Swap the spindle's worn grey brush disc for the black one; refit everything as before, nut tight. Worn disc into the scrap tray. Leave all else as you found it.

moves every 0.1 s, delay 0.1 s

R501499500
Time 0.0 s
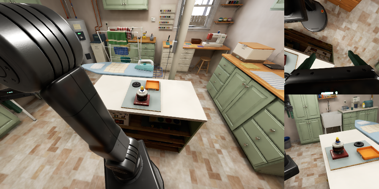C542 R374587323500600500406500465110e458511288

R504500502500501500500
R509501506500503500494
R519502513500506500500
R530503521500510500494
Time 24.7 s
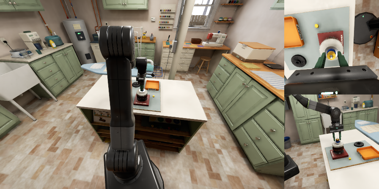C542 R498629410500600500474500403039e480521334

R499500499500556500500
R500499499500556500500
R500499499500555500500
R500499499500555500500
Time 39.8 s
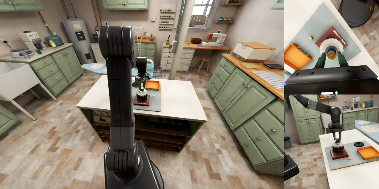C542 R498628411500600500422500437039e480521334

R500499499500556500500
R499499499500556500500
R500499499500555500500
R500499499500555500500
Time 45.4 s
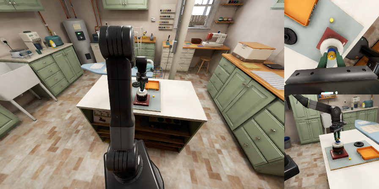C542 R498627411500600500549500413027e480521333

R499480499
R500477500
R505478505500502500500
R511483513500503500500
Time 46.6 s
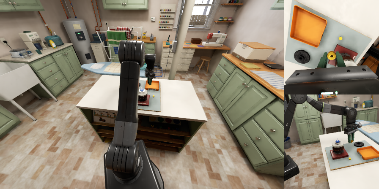C542 R516633434500600500535500406027e488535353

R505549505500506499500
R502548503500505500500
R501540501
R500529499501501500500
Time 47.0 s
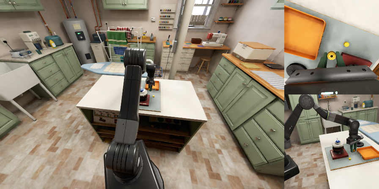C542 R518655437500600499527499404027e491545363

R499518498
R499510498
R499504499
R499502499500500500516
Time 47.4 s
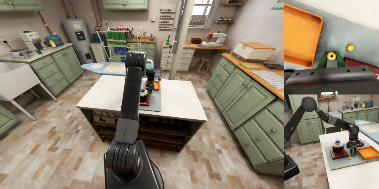C542 R518663437500600500527500404027e491549366

hold
hold
hold
hold
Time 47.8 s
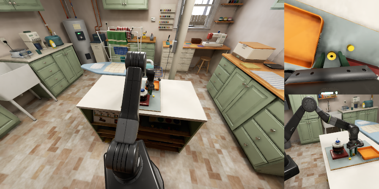C542 R518663437500600500527500404043e491550367

hold
R500493499
R500485499500500500503
R499473498
R498462497500500500503
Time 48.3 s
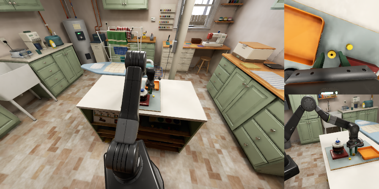C542 R518659437500600500527500404046e491549366

R497453495
R495449493500500500505
R491449489
R488451484500500500504
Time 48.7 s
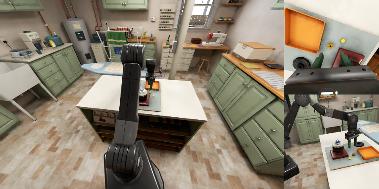C542 R517639435500600500527500404054e490540358

R484455478
R479461472500500500504
R474471466
R472481463
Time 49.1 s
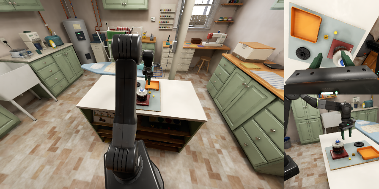C542 R509621425500600501527501404062e485528344

R475491466
R480500473499500500503
R487515482
R493527491
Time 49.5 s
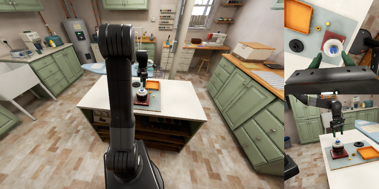C542 R499619412500600500527500404065e481520331

R497531496
R499528498
R500519499
R500511499
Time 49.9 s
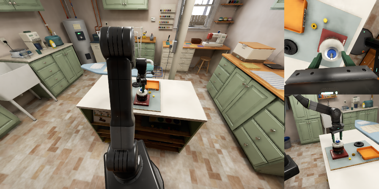C542 R498631411500600500527500404065e480522335

R500505499
hold
R499500499
hold
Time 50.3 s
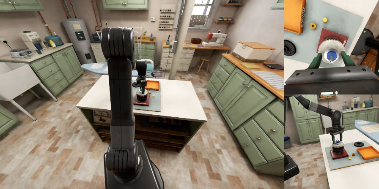C542 R498634411500600500527500404065e480523337

hold
hold
R500499498501500500460
R500499499501500500460
R500499499500500500460
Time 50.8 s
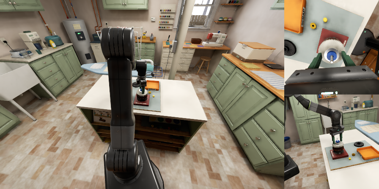C542 R498634411500600500527500404065e480523336

hold
R500499498500500500460
R500499498500500500490
R499496499500500500490
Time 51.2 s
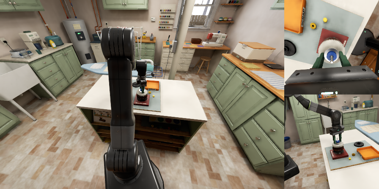C542 R498634411500600500527500404048e480523336

R499490499500500500490
R500484499
R500479499
R500476498
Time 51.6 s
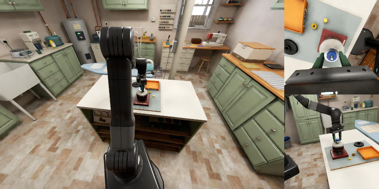C542 R498629411500600500527500404048e480522335

R499475498
R503475499
R508477498
R519484497
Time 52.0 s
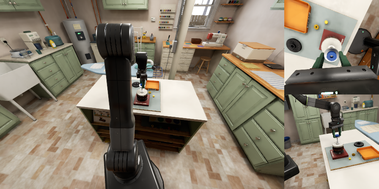C542 R499619411500600500527500404048e480519330

R531495495
R539508494
R543518494
R540528495
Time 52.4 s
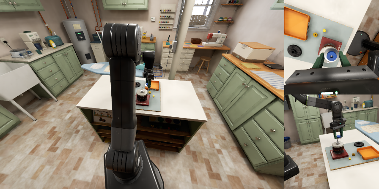C542 R513619409499600500527500404048e485519330

R533538495
R524544496
R517548497
R511549497
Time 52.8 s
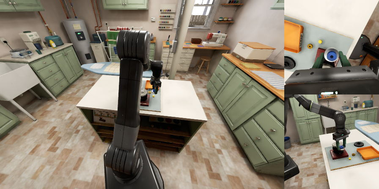C542 R527636408500600500527500404048e492524338

R506550498
R502544498
R500536498
R500524499
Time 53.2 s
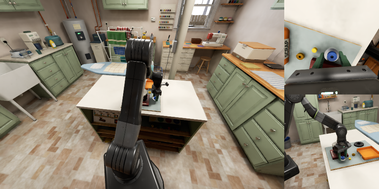C542 R529657407500600500527500404048e496533348

R500514499
R499507499
R499503499
R499501499501500500518
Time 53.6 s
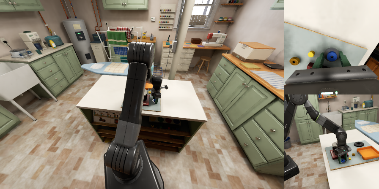C542 R529663407500600500527500404048e498536353

hold
hold
hold
hold
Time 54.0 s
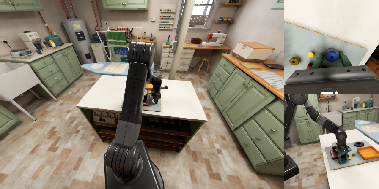C542 R529664407500600500527500404063e498536353

R500499499
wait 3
R499492499
R499484499500500499497
R499471499501500497500
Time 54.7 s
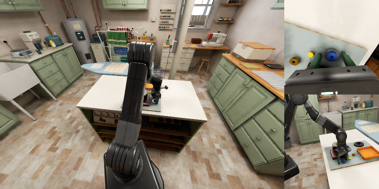C542 R529663407500600500527500404066e497536352

R499459499501500494500
R496450499502500490500
R492447500503500488495
R487446501504500487500
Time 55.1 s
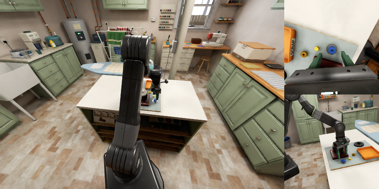C542 R529646407509600502527500404063e492528343

R482448501504500486500
R473454502503500487500
R464461503503500487496
R458473504503499488500
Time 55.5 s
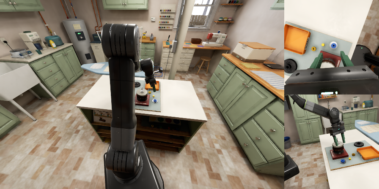C542 R521624409528596508527500404058e482519329

R457484504503499490500
R466494504503500492500
R476504502502500494500
R486519501501500496500
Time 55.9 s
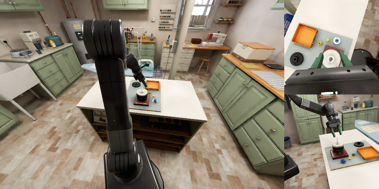C542 R504616411543589513527500404054e474517325

R493531500501500497497
R498535500501500498500
R500532499
R500523499
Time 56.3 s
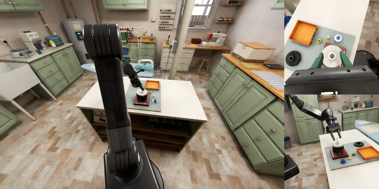C542 R500628411548587514527500404054e471520331

R500513499
R500506499
hold
R500500498
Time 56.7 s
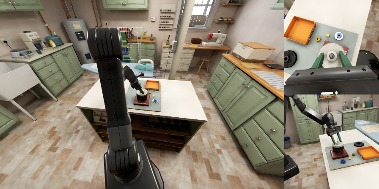C542 R500635411548587514527500404051e470523336

hold
R500499499
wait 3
R500499499500500500460
R500499499500500500460
R500499499500500500460
hold
R500500499500500500460
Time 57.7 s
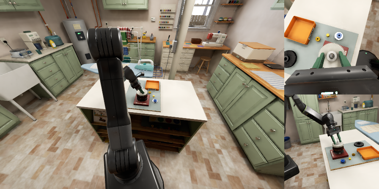C542 R500635411548587514527500404037e470523336

R500500499500500500469
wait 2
R500496498
R500490498
R500481499
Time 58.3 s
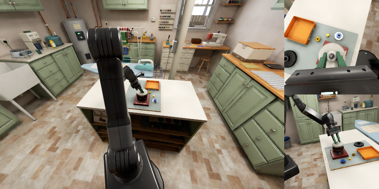C542 R500634411548587514527500404030e470522335

R500471499
R500464499
R500462499
R499466503
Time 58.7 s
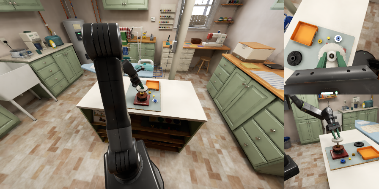C542 R500621411548587514527500404030e471519329

R499472509
R498483520
R498496533
R497508542
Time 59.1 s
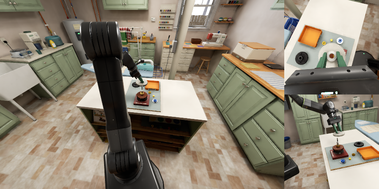C542 R499611418548587514527500404030e471518327

R496518545
R496528541
R497537534
R498543526
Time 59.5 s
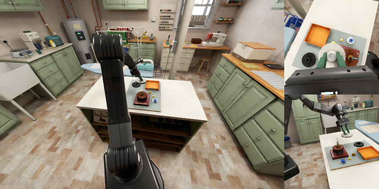C542 R498621436548587513527500404030e469528344

R499547518
R499549512
R499550506
R499546502500501500500
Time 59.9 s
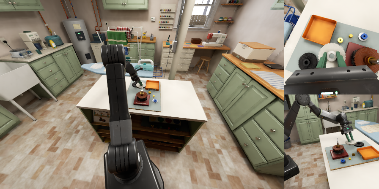C542 R497643444548587513527500404030e467540358

R500537500
R500526499
R500515499
R500507499
